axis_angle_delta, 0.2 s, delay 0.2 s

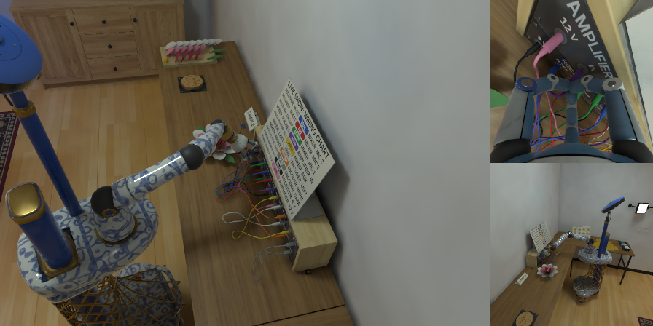R 765 114 129, 62 -26 -74, -1 -95 33, 1, tips 0 -10 133, 5 2 131, -7 5 134. Base. Camera 27 -902 1430, 38 56 -74, 86 -51 5

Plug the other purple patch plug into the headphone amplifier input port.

position: 0.8 -0.3 -0.1; rotation: 0.34 -0.82 -0.46 0.1; gripper: 0.0; thumb: 0.0 1.1 -0.8; index: -1.1 -0.5 -0.8; middle: 1.5 -1.0 -1.3
base: 0.0 0.0 0.0
